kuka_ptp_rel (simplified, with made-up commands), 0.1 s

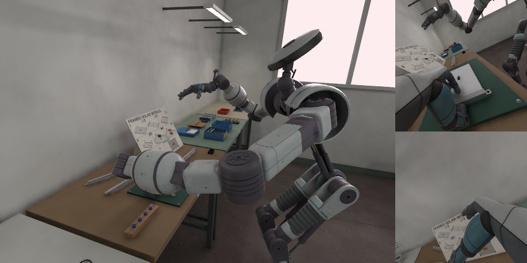R joints 24 65 30 138 -115 61 -80, 609 -338 1166, 49 76 -43, 82 -57 -9, 119, tips 21 -14 152, 30 130 154, 6 130 155. L joints 102 45 -86 78 131 -76 -81, 715 183 815, -20 -17 -96, 24 95 -22, 18, tips 24 -31 134, 26 -84 135, 8 -54 93. Torso joints 397. Camera 549 1076 1385, 0 -95 -30, -100 -1 4

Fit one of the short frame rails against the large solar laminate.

L: PTP_REL {A1 -0.04, A2 0.11, A3 0.02, A4 0.30, A5 -0.05, A6 0.14, A7 0.13}
L: GRIP(17.2)
